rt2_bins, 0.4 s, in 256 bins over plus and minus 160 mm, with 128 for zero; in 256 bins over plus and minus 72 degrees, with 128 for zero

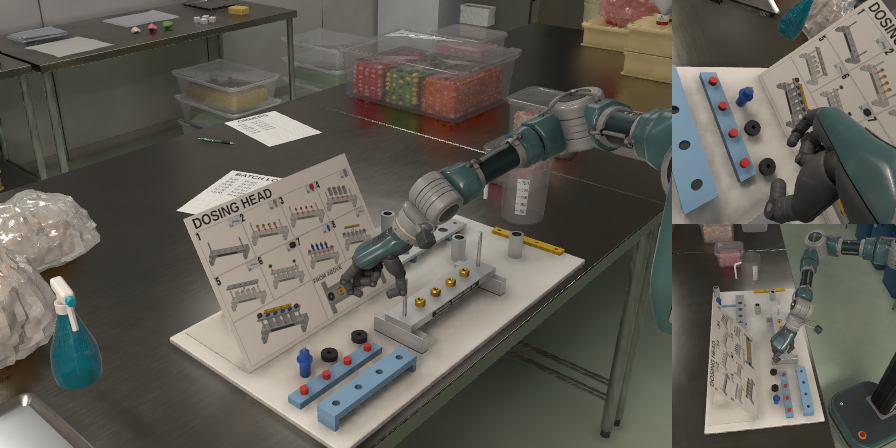R 557 -132 127, -1 0 -100, 94 35 -1, 26, tips 16 19 107, 16 75 108, 7 44 74, -10 40 66, -21 39 60. Base. Camera 118 928 861, 39 -80 -45, -90 -43 -1

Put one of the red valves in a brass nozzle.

0 133 139 76 128 128 124 185 128 128 128 128 128 128 128 128 128 128 128 128 128 128 128 128 128 128
